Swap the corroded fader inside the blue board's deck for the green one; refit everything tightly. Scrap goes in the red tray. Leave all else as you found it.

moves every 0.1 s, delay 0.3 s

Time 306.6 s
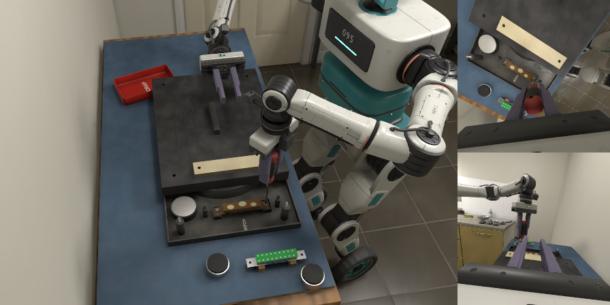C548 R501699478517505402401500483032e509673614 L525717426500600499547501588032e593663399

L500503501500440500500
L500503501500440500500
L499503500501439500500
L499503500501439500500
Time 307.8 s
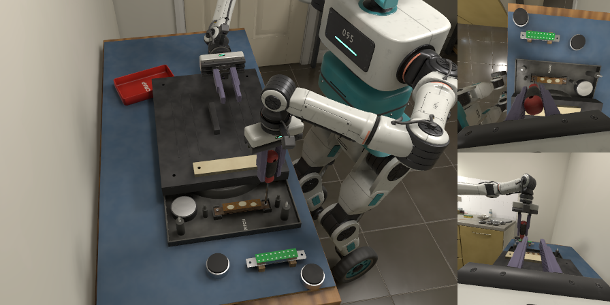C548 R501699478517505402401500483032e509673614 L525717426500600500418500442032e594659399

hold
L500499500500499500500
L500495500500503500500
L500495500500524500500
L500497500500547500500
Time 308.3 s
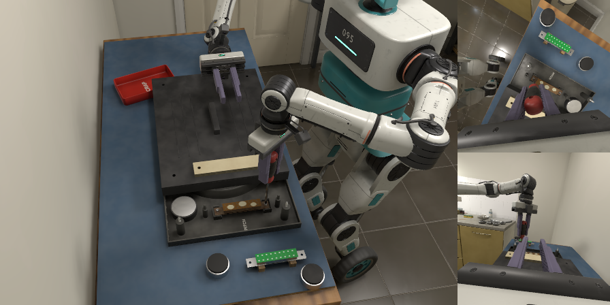C548 R501699478517505402401500483032e509673614 L525717426500600500432500427032e594659399

L500499500500558500500e500500500
L500500500500559500500
L500500500500559500500
L500500500500560500500
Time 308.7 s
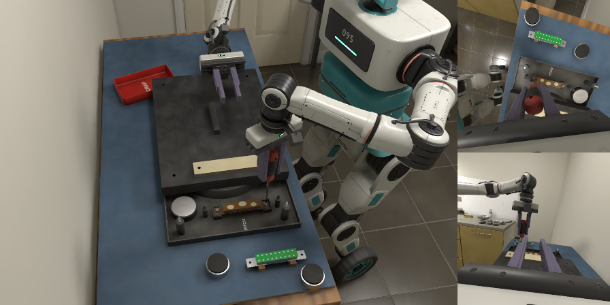C548 R501699478517505402401500483032e509673614 L525715426500600500406500465032e594659399

L500500500500560500500
L500500501500560500500
L501500500500560500500
L500500500500559500500
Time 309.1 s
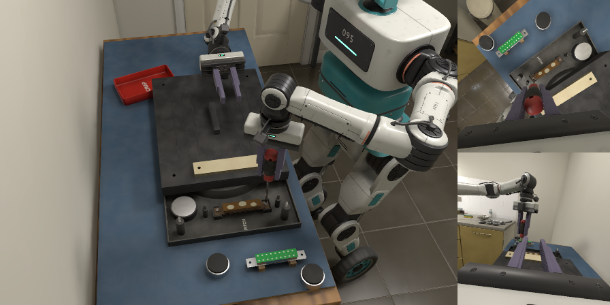C548 R501699478517505402401500483032e509673613 L525715426500600500414500551032e594661399

L500500500500559500500e500500500
L500500500500560500500
L501499500500560500500
L501500499500559500500
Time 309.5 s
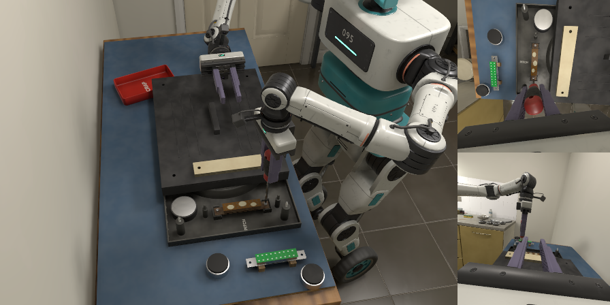C548 R501699478517505402401500483032e509673613 L525716426500600500486500599032e593662399

L500500499500559500500
L500500500500560500500
L500499500500560500500
L500500500500560500500
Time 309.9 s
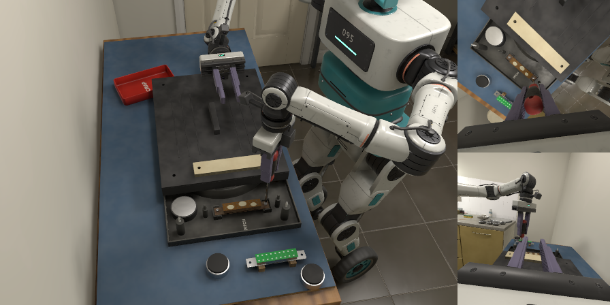C548 R501699478517505402401500483032e509673613 L525715426500600500568500573032e593663399

L500500500500559499500e499498501
L500500500500559499500
L499499500500560500500
L499500500500556500500
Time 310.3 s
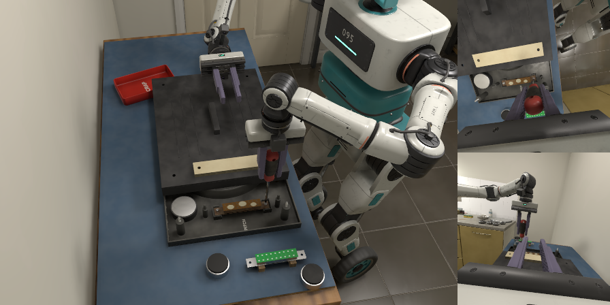C548 R501699478517505402401500483032e509673613 L525716426500600500600500493032e593664399

L500504500500535500500
L500507500500509500500
L500505500500479500500
L501504500500456500500
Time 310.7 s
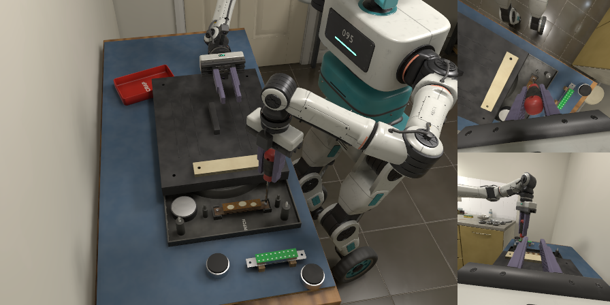C548 R501699478517505402401500483032e509673614 L525716426500600500562500422032e593665399

L501503500500446500500
L501503500500444500500
L500503500500444500500e501496500
L500502500501444500500
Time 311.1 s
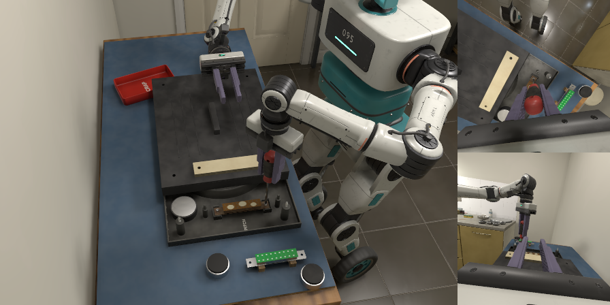C548 R501699478517505402401500483032e509673614 L525717426500600500587500451032e593666399

L500503500501443500500
L500503500501443500500
L500502500500444499500
L500502500500444500500
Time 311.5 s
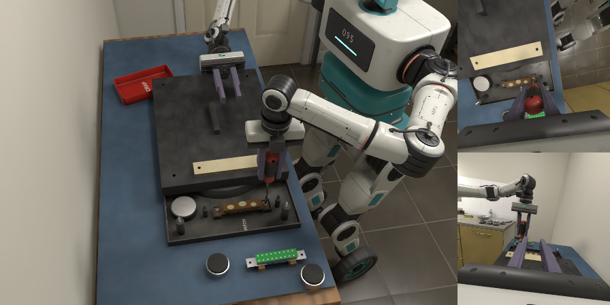C548 R501699478517505402401500483032e509673614 L525717426500600500595500531032e593664399

L501502500500444500500
L501502500500444500500e503497499
L500502500501444500500
L500502500500443500500
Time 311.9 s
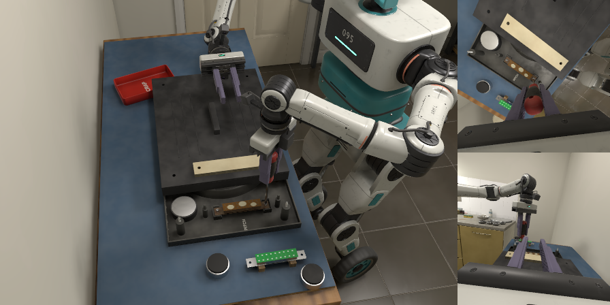C548 R501699478517505402401500483032e509673614 L525717426500600500541500591032e593664399

L500502500500443500500
L500502501500444500500
L500502500500444500500e501497500
L499502500501444500500
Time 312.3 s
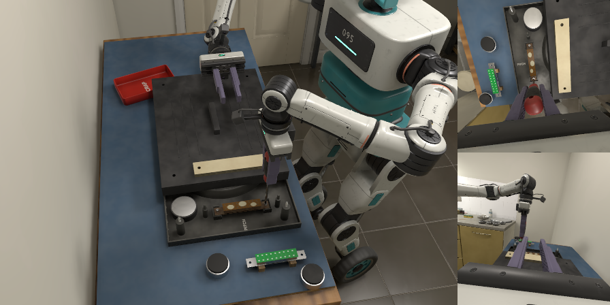C548 R501699478517505402401500483032e509673613 L525717426500600500461500592032e594663399

L499502500501444500500
L500502500500444500500
L500502500500443500500e502495500
L500502500500446500500
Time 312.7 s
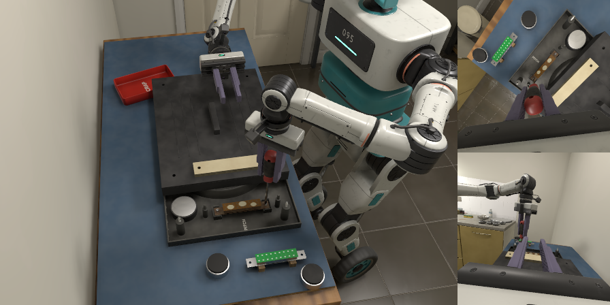C548 R501699478517505402401500483032e509673613 L525717426500600500406500533032e594662399

L500501500500459500500
L500499500500472500500
L500497500501478500500
L500495500501481500500
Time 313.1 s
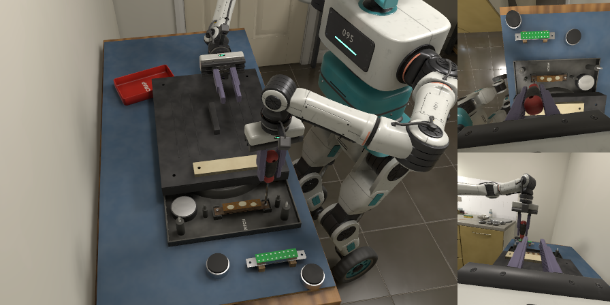C548 R501699478517505402401500483032e509673613 L525717426500600500410500457032e594660399

L500489500500486500500
L500484500500490500500
L500488500500495500500
L500496500
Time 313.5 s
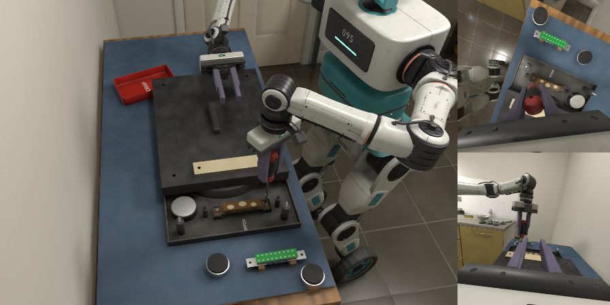C548 R501699478517505402401500483032e509673613 L525715426500600500428500431032e594659399

hold
hold
L500494500500516500500
L500487500500533500500
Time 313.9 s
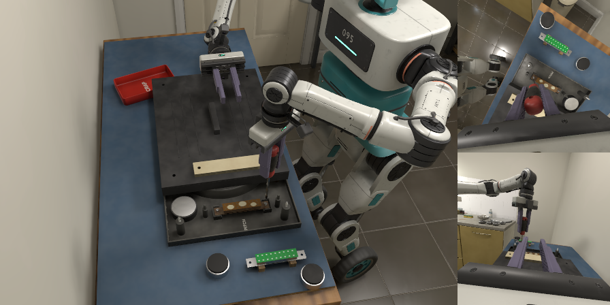C548 R501699478517505402401500483032e509673614 L525711426500600500432500426032e594657400

L500481500500545500500
L500479500500552500500
L499479501500555500500e498490504
L498480502499555500500e498483506
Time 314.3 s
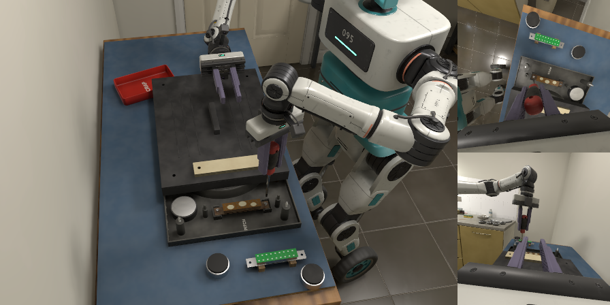C548 R501699478517505402401500483032e509673614 L525707426500600500408500460032e593656400

L496482504499555500500e497484507
L494485506500556501500e495485508
L492488509501556500500e493490508
L490490511500555500500e489489511
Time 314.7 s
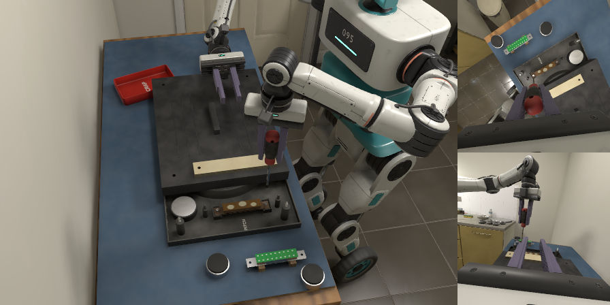C548 R501699478517505402401500483032e509673613 L524698427500600500409501541032e592651403

L488493513500555500500e488491512
L486495515500556501500e487496511
L485496516500556501500e485498512
L485496515500556500500e486494514
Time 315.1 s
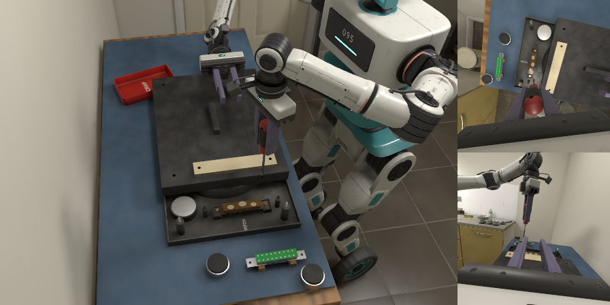C548 R501699478517505402401500483032e509673613 L519694431501600500468500595032e588646407

L486495515500556500500e486495514
R501500498 L486495516500555500500e485499514
R503500484 L486496516500555500500e485502514
R505500469 L486496515500553500500e487495516
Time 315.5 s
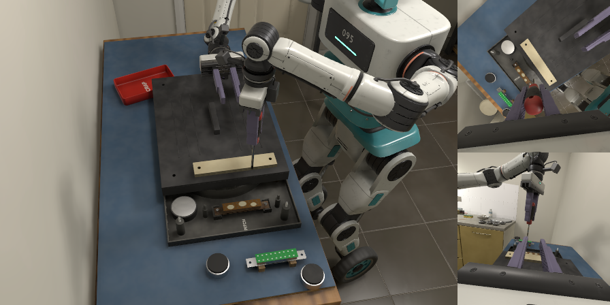C548 R501699478517505402401500483032e509673613 L513692438500600500550500587032e581644413

R507501456 L489497511500542500500e492493513
R508500451 L492497507500529501500e494496509
R509500452 L496499504500515501500
R508500457 L499500501500505500500
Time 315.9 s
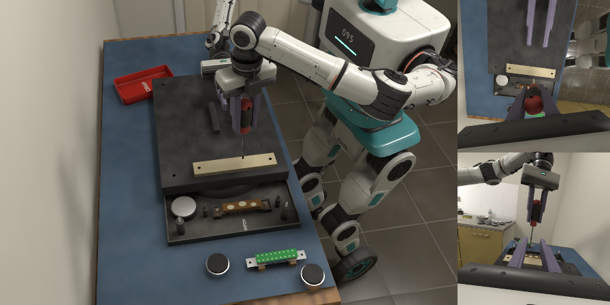C548 R503699466517505402402500483032e504676604 L508690444501600500595500530032e575643420

R505499466
R503499476500501500468
R502501487
R501500495500500500500
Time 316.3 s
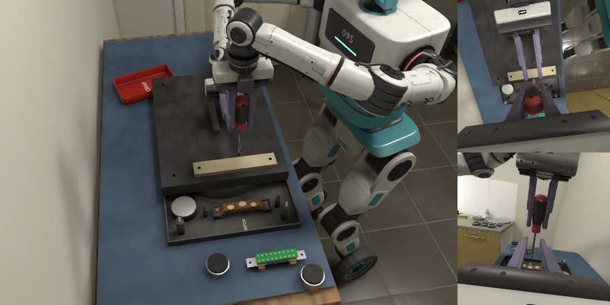C548 R506699447517505402402500483032e500680587 L506690445500600500599500517032e574643421

hold
R500500500
hold
hold
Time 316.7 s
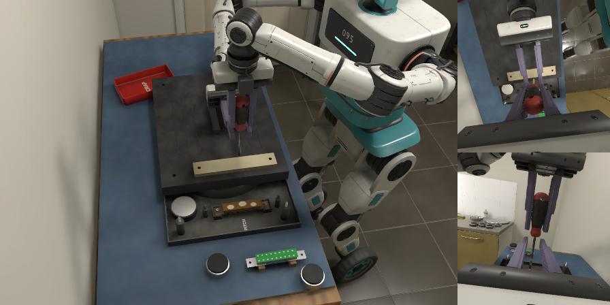C548 R507699444517506402401500483013e500681584 L506690445500600500599500517032e574643421

hold
hold
L500499500500500500522
hold
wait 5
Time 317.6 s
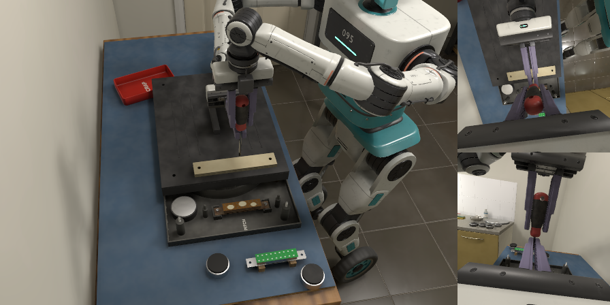C548 R507699444517506402401500483005e500681584 L507690445500600500599500517040e574643421

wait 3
R499499506 L502501492500507500500
R497500516 L505504477500518500500
R495500529 L510514470500529500500
R494500540e506488535 L515529471500536500500
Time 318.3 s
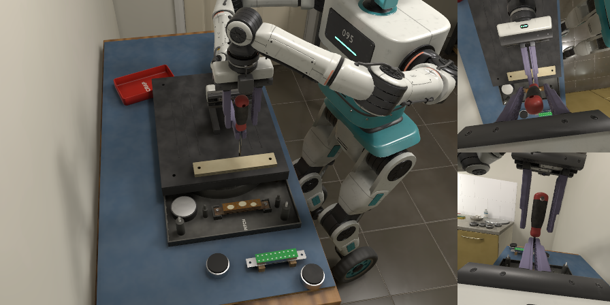C548 R507699444517506402401500483005e500681585 L507690445500600500599500516054e575643420

R492500547 L518540478500539500500
R492499549 L519545483500539500500
R492500549 L518547487500538500464
R492500549 L517549490500538500500
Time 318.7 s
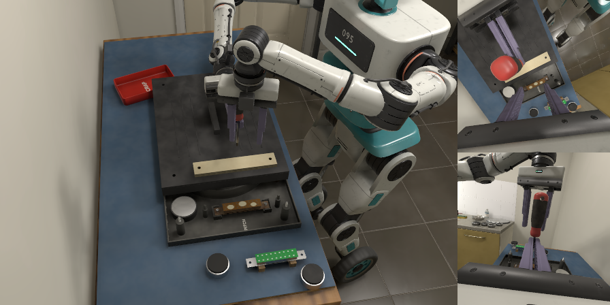C548 R504699458517506402401500483005e503677599 L512699433500600500596500471054e582651409

R492500549 L517550493500538499500e517520485
R492500549 L516550494500537499500e514521488
R491500549 L514546495500534500500e513521490
R492501548 L512539496500529500500
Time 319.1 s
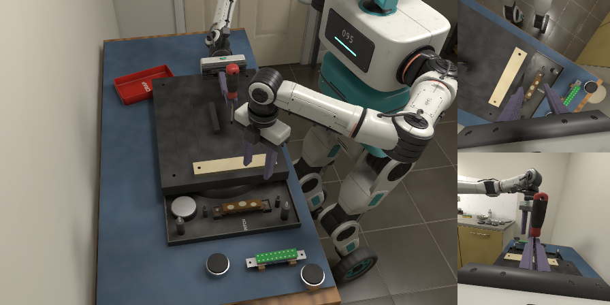C548 R501699479517506402401500483005e511673617 L519720428500600500564500423054e590662401

R492500548 L508526498500520500500
R491500548 L504512500500510500500
R493500542 L501503500
R495501531
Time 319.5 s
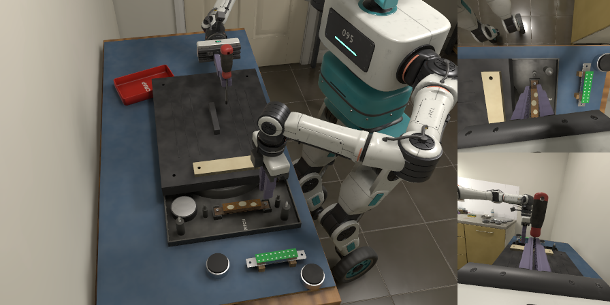C548 R497699500517506402401500483005e522671631 L525738426500600500522500402018e595669398

R496501518
R498500508
hold
hold
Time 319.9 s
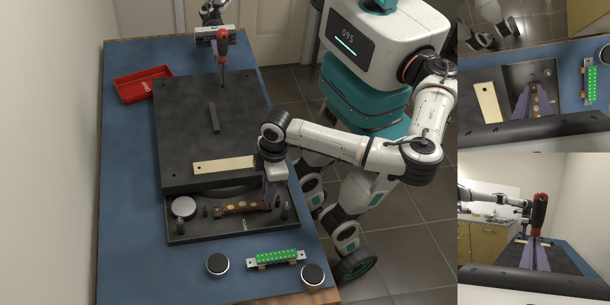C548 R494699516517506402401500483005e529673638 L526740426500600500517500401018e595670398

hold
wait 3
L500507500
L500514500
L500516500
